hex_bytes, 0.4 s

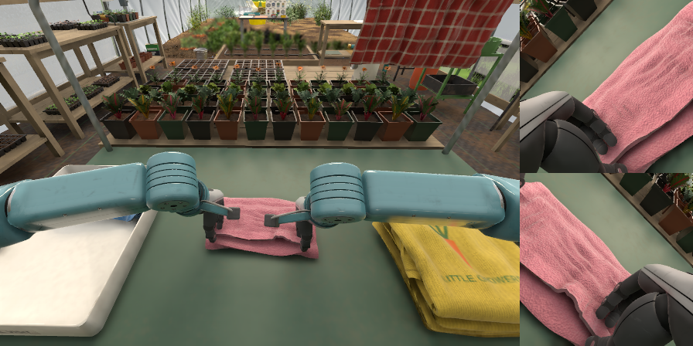R 95 420 276, 1 99 -17, 7 17 98, 22, tips 15 28 124, 21 65 125, 4 65 125. L -101 420 298, -1 99 -17, -7 -17 -98, 22, tips 15 -28 124, 21 -65 125, 4 -65 125. Base. Head 0 40. Camera 452, 0 64 77, 100 0 0

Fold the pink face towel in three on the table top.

8027F882981F81A7FBC3880080080080080080080080080080381282B80381B805C42800800800800800800800800800800800800800800
